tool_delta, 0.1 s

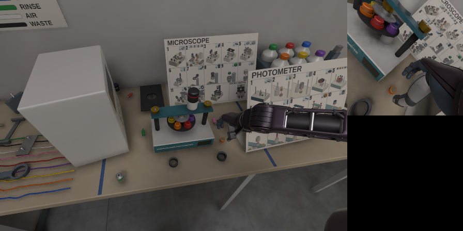R 190 503 369, 0 100 0, -32 0 95, 48, tips 13 9 104, 20 69 105, 5 70 105, -9 34 56, -18 33 50. Base. Head -12 48. Camera 563, 0 74 67, 100 0 0

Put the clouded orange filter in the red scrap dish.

R500500500500500500495t500504500i500496500m501497500l500500499 B500500500
